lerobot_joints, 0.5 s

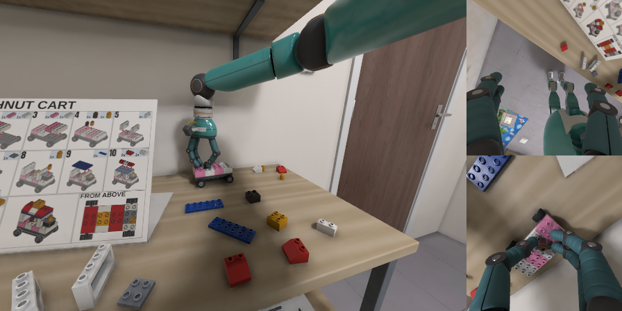R joints 93 68 -83 72 97 -74 3, 590 -359 73, 6 1 -100, 93 36 6, 20, tips 0 -19 145, 12 17 146, -12 19 147. L joints 112 71 -59 98 110 -111 149, 456 220 342, 0 0 -100, 0 -100 0, 126, tips 0 75 145, 12 -74 147, -12 -74 147. Torso joints 448. Base. Head -46 15. Camera 170 -67 237, 67 -69 -27, -72 -70 0
{"right_j1.pos": 92.7, "right_j2.pos": 67.8, "right_j3.pos": -83.0, "right_j4.pos": 72.3, "right_j5.pos": 97.2, "right_j6.pos": -74.0, "right_j7.pos": 3.3, "right_grip.pos": 16, "right_thumb_x.pos": 0.0, "right_thumb_y.pos": -18.9, "right_thumb_z.pos": 145.4, "right_index_x.pos": 11.5, "right_index_y.pos": 17.5, "right_index_z.pos": 146.1, "right_middle_x.pos": -11.5, "right_middle_y.pos": 19.2, "right_middle_z.pos": 146.8, "left_j1.pos": 111.6, "left_j2.pos": 70.6, "left_j3.pos": -58.8, "left_j4.pos": 98.1, "left_j5.pos": 110.1, "left_j6.pos": -110.7, "left_j7.pos": 148.6, "left_grip.pos": 100, "left_thumb_x.pos": 0.0, "left_thumb_y.pos": 75.1, "left_thumb_z.pos": 145.4, "left_index_x.pos": 11.5, "left_index_y.pos": -74.0, "left_index_z.pos": 146.5, "left_middle_x.pos": -11.5, "left_middle_y.pos": -74.1, "left_middle_z.pos": 146.5, "t1.pos": 447.6, "forward.pos": 0.0, "left.pos": 0.0, "turn_left.pos": 0.0, "pan.pos": -45.9, "tilt.pos": 15.4}

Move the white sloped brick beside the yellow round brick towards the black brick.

{"right_j1.pos": 93.7, "right_j2.pos": 72.3, "right_j3.pos": -81.4, "right_j4.pos": 73.3, "right_j5.pos": 98.5, "right_j6.pos": -77.2, "right_j7.pos": 4.2, "right_grip.pos": 20, "right_thumb_x.pos": 0.0, "right_thumb_y.pos": -22.0, "right_thumb_z.pos": 145.3, "right_index_x.pos": 11.5, "right_index_y.pos": 20.8, "right_index_z.pos": 146.1, "right_middle_x.pos": -11.5, "right_middle_y.pos": 21.4, "right_middle_z.pos": 146.8, "left_j1.pos": 111.6, "left_j2.pos": 70.5, "left_j3.pos": -58.8, "left_j4.pos": 98.1, "left_j5.pos": 110.1, "left_j6.pos": -110.7, "left_j7.pos": 148.7, "left_grip.pos": 100, "left_thumb_x.pos": 0.0, "left_thumb_y.pos": 75.1, "left_thumb_z.pos": 145.4, "left_index_x.pos": 11.5, "left_index_y.pos": -74.0, "left_index_z.pos": 146.5, "left_middle_x.pos": -11.5, "left_middle_y.pos": -74.1, "left_middle_z.pos": 146.5, "t1.pos": 447.6, "forward.pos": -0.1, "left.pos": 0.0, "turn_left.pos": 0.0, "pan.pos": -45.8, "tilt.pos": 15.4}
